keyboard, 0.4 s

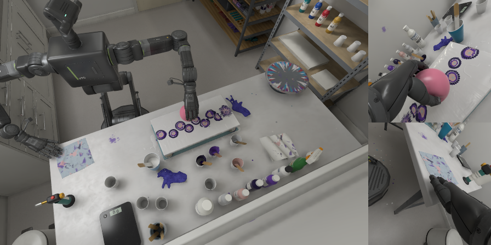R -852 1110 399, 3 100 -3, 94 -3 -34, 29, tips 56 104 74, 26 143 97, 4 153 102, -17 145 98, -40 123 85. L 21 908 541, 1 100 0, -8 0 100, 76, tips 16 1 124, 21 -90 126, 4 -91 125, -13 -87 122, -28 -87 109. Base. Camera 1097, 0 89 46, 100 0 0

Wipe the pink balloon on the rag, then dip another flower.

R> x15 L> a124 s34 e16 x15
